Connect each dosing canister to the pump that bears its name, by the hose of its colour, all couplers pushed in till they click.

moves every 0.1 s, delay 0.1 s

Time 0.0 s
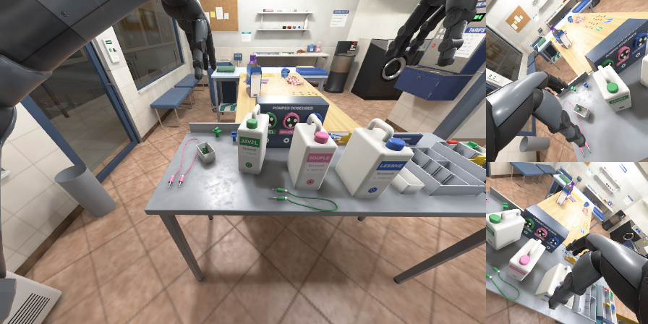C539 R581506347499600500505500600096t517487622i529606624m506607625r482607621e614518262 L474518373500600500495500400096t517513622i529394623m506393625r482393621e409517303

hold
R500497500 L500497500
R500492500e500492500 L500492500e500492500
R500484500e501483499 L500484500e499484500
R500477499e500478500 L500478499e500478500
R500473499e498478502 L500474499e502477500
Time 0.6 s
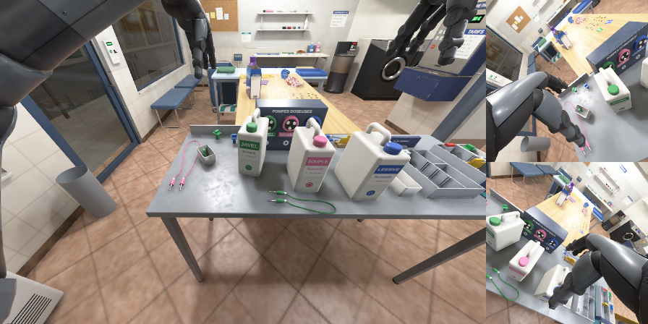C539 R581506347499600500505500600096t517487622i529606624m506607625r482607621e614519262 L474517373500600500495500400096t517513622i529394623m506393625r482393621e409518303

R500476499e499479502 L500476499e502479500
R499479500e500480501 L500478500e501480500
R500482501e500481500 L500481501e500480500
R500481500e500481500 L500481500e500480500
R500481499e501481499 L499481499e499481500
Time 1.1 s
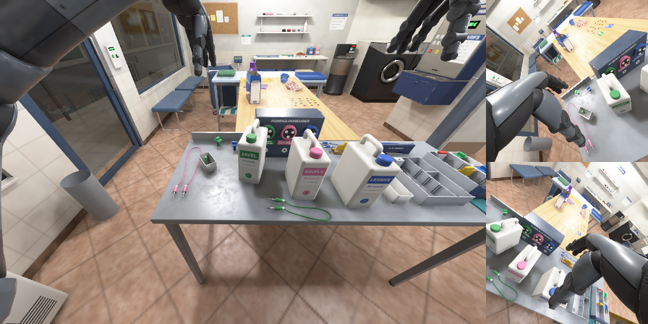C539 R581505347499600500505500600096t517487622i529606624m506607625r482607621e613517263 L474516373500600500495500400096t517513622i529394623m506393625r482393621e410516303

R500480499e500480499 L499480499e499480500
R500483500e501481498 L500483500e499481500
R500489500e502485497 L500489500e497485500
Re502493497
hold
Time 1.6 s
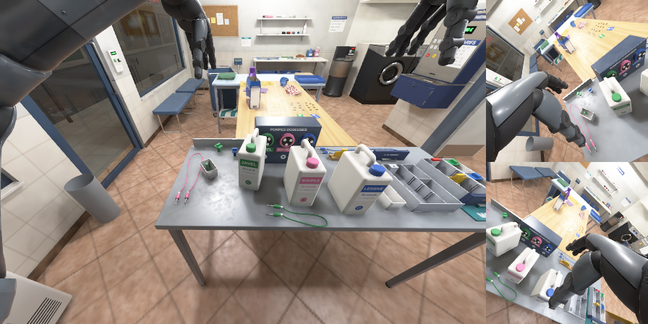C539 R581507347499600500505500600096t517487622i529606624m506607625r482607621e614518263 L474518372500600500495500400096t517513622i529394623m506393625r482393621e409517303

hold
hold
hold
B502500497
B511500484
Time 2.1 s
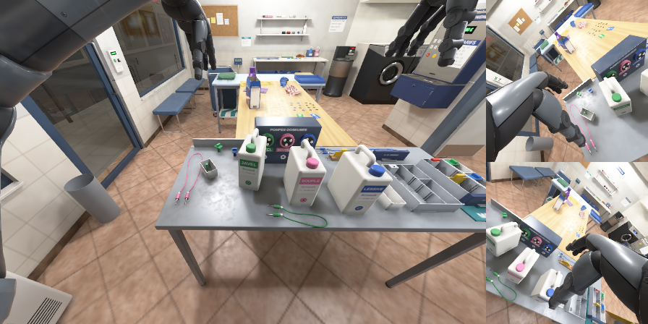C539 R581507347499600500505500600096t517487622i529606623m506607625r482607621e614518262 L474518373500600500495500400096t517513622i529394623m506393625r482393621e409517303

R500500501 B524499466
R503502505 L503502505 B534498450
B536498448
B530499458
B519499476
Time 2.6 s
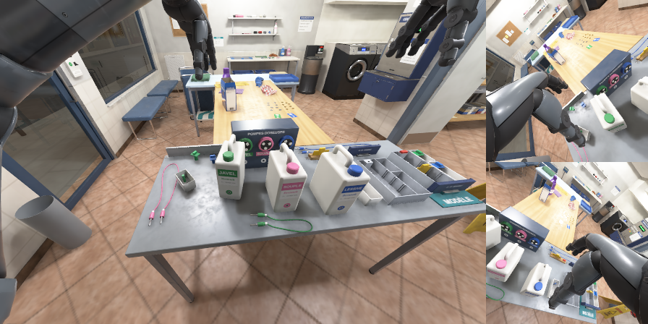C539 R582507347499600499505501600096t517487622i529606623m506607625r482607621e613518260 L474519372500600499495499400096t517513622i529394623m506393625r482393621e408517301

hold
R492494488
hold
L498498497
hold
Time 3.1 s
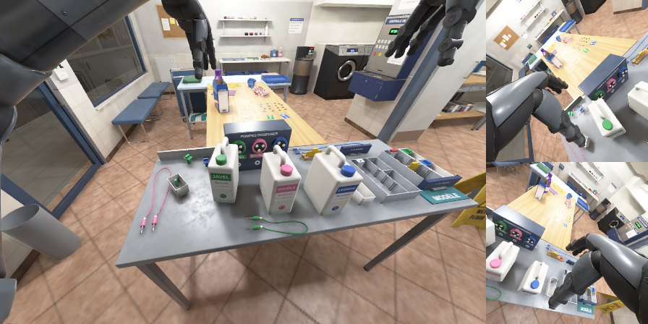C539 R581506347500600501505499600096t517487622i529606623m506607625r482607621e615518264 L474517373500600501495501400096t517513622i529394623m506393625r482393621e410517305

hold
hold
hold
hold
R499498497
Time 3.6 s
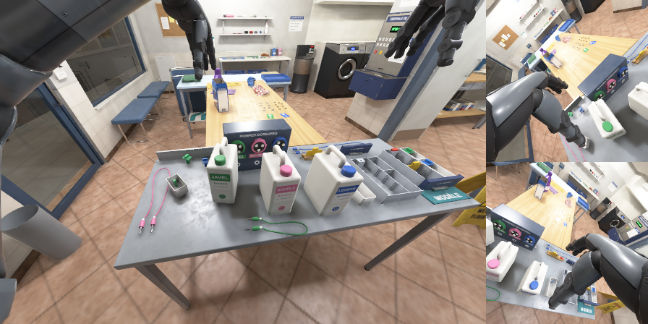C539 R581507347499600500505500600096t517487622i529606623m506607625r482607621e614518263 L474518373500600500495500400096t517513622i529394623m506393625r482393621e409517303

R501501502
hold
R501500503501500500500
R501498501503500500500
R501497501504499500500
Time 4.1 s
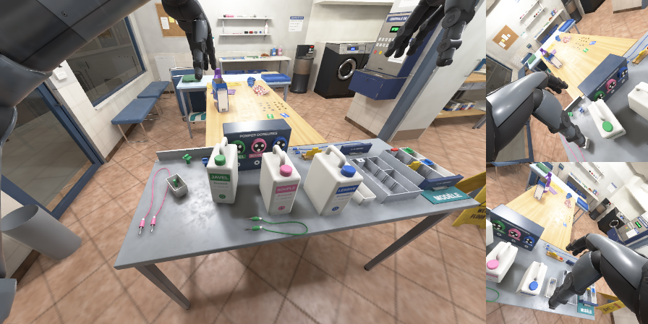C539 R582506348499600502505498600096t517487622i529606623m506607625r482607621e614518262 L474518373500600500495500400096t517513622i529394623m506393625r482393621e409517303

R502497503504499500500e502505501
R504497506505499499500e502507503
R505497507506499499500e503507501
R505495507507499499500e503507499
R506493506509499499500e504508498
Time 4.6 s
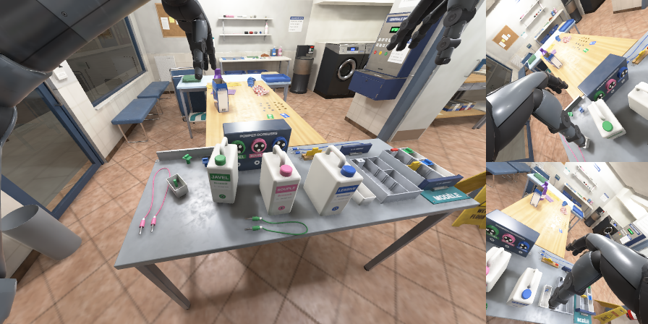C539 R584505351500599511503489599096t517487622i529606623m506607625r482607621e615520262 L474518373500600500495500400096t517513622i529394623m506393625r482393621e409517303

R507492505510499499500e504508497
R508491506510499499500e504507496
R509489506511499498500e504508497
R510488506512500497500e505510496
R512487505513500496500e505510495
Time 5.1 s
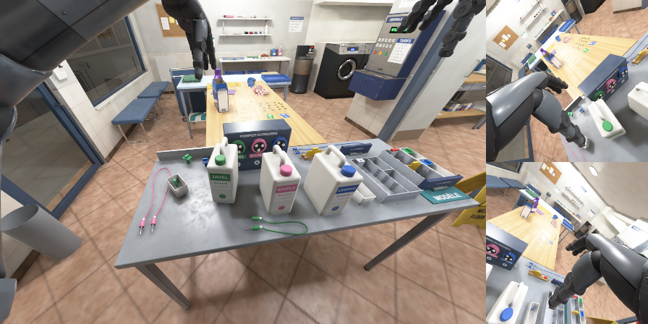C539 R589499356504595532501467595096t517487622i529606623m506607625r482607621e618526261 L474518373500600500495500400096t517513622i529394623m506393625r482393621e409517303

R513484503514500495500e505510493
R513481501515500495500e505510493
R513479499516500494500e505510492
R514478497516500493500e505510490
R515477496516502493500e505509489
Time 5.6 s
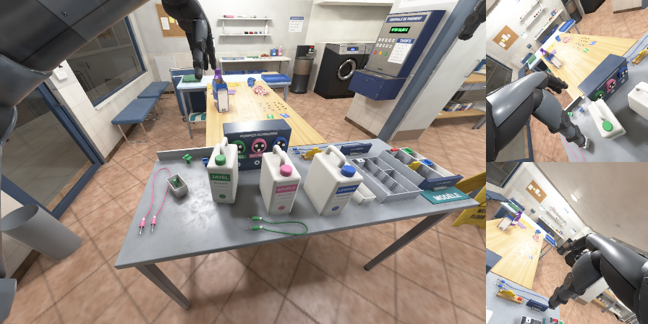C539 R596489357512582555497444583096t517487622i529606623m506607625r482607621e620530258 L474518373500600500495500400096t517513622i529394623m506393625r482393621e409517303

R515478496517503493500e505509488 L500500500
R513479497517504493500
R510480497517504494500
R506480497517504493500e503504486
R501482496516502492500e502501484
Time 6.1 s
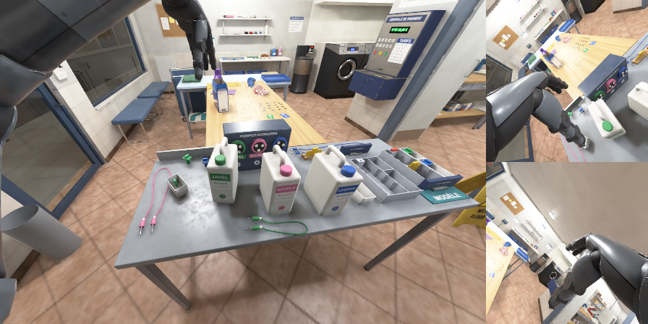C539 R604475356528555579492420559096t517487622i529606623m506607625r482607621e623535250 L474518373500600500495500400096t517513622i529394623m506393625r482393621e409517303

R494482495515500490500e502501484
R486482497516497486500e501500488
R481484503517493478500e502506494
R484490512516490471500e502511504
R488496519515489467500e502515513
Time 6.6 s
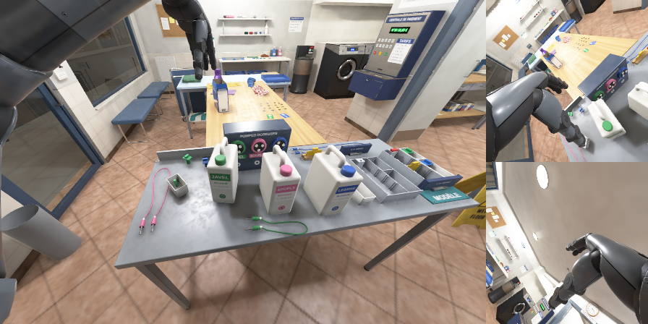C539 R598465356533522592464413534096t517487622i529606623m506607625r482607621e623535245 L474518373500600500495500400096t517513622i529394623m506393625r482393621e409517304

R487501522515489465500e502518518
R482505521517490465500
R474508518520490465500
R466512516521489465500
R459516513523489466500
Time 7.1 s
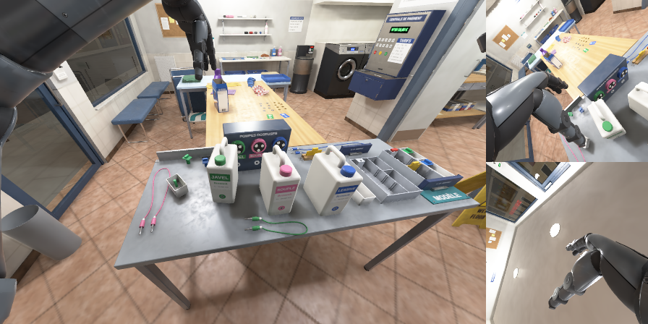C539 R587466366514474596413451500096t517487622i529606623m506607625r482607621e624544254 L474518373500600500495500400096t517513622i529394623m506393625r482393621e409517303

R454521508525488467500e494509525
R450526504527486468500e492504525
R447529498528484469500e491503526
R444533493529482471500e488501529
R440539490530481471500e486499530
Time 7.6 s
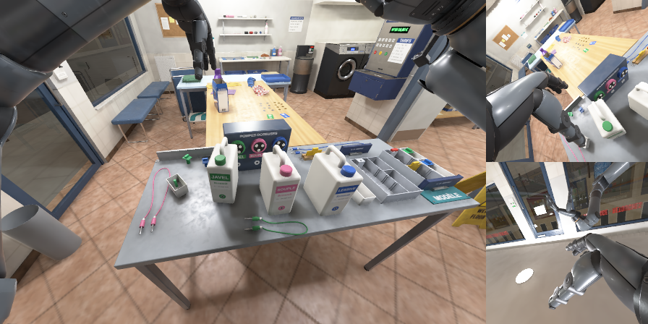C539 R558478367464438570407518469096t517487622i529606623m506607625r482607621e620548267 L474518373500600500495500400096t517513622i529394623m506393625r482393621e409517303

R437545490528480470500e482493533
R438549494525482469500e480487532
R442550498521486469500e479482529
R449550501518488468500e478479526
R458549501517489468500e477477524
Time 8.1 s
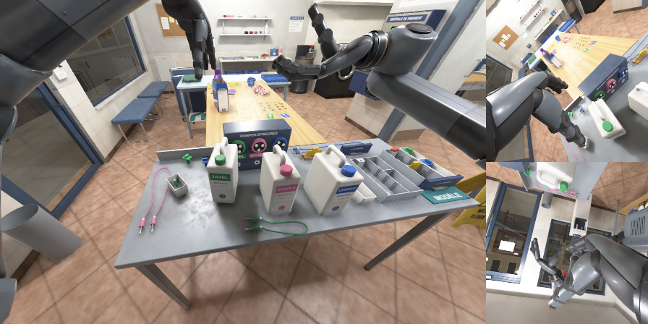C539 R521507363412457518453583470096t517487622i529606623m506607625r482607621e609541286 L474518373500600500495500400096t517513622i529394623m506393625r482393621e409517303

R467549501516489468500e477475520
R476548502514489467500e476473517
R486545503513490467500e477473513
R495541504512490468500e477473510
R503535505510491469500e478473507
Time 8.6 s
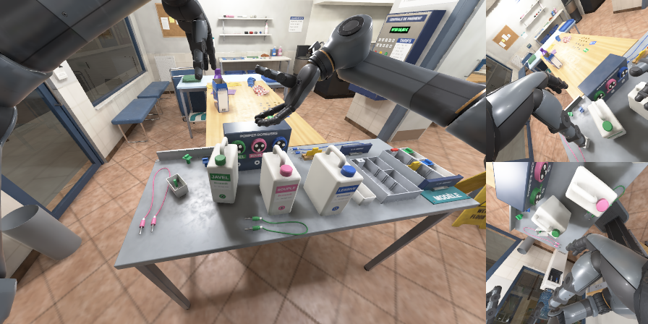C539 R509533364401509495510599489096t517487622i529606623m506607625r482607621e599530294 L474518373500600500495500400096t517513622i529394623m506393625r482393621e409517303

R510528506509492470500e479474505
R516522507508494471500e480476503
R520515508507495473500e481478501
R522509508506496474500e481479500
R524504507505497476500e483480498
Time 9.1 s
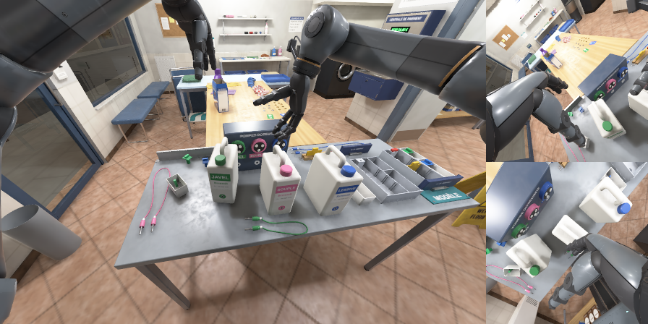C539 R518548368421561488560579508096t517487622i529606623m506607625r482607621e588517297 L474518373500600500495500400096t517513622i529394623m506393625r482393621e409517303

R524500506504498479500e485482497
R524496505504499481500e487484497
R522494505504500482500e488486497
R520492504503500485500e489488497
R516492502502501488500e491490497
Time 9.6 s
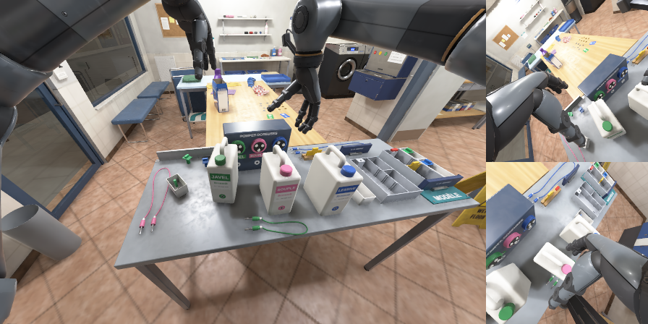C539 R532547371450586492585551514096t517487622i529606623m506607625r482607621e580508295 L474518373500600500495500400096t517513622i529394623m506393625r482393621e409517303

R513493502502501490500e493492498
R510494502501500493500e494494498
R507496501501500495500
R503498500
hold
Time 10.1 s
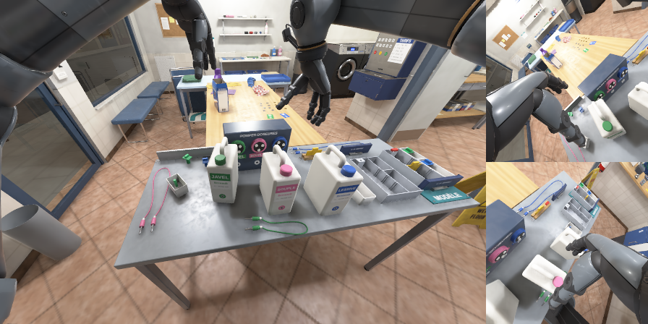C539 R538544372463593494592537515096t517487622i529606623m506607625r482607621e576504294 L474518373500600500495500400096t517513622i529394623m506393625r482393621e409517303

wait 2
Lr500505501
Lr502527499
Lr505559478
Lr504559453
Lr502535449
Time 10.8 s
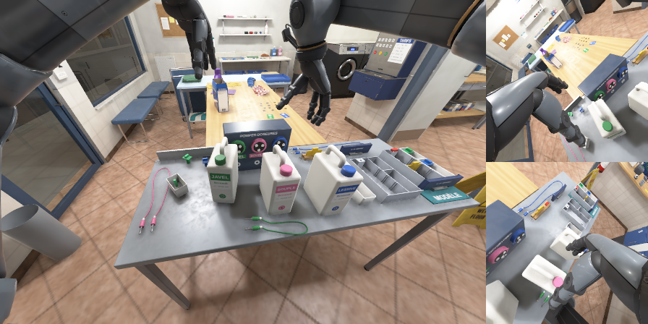C539 R538544372463593494592538515096t517487622i529606623m506607625r482607621e576504294 L474518373500600500495500400096t517513622i529394623m506393625r487451600e409517303

Lr500509468
Lr500500489
Lr500500497
Lr500500498
Rr500495501
Rr502473499
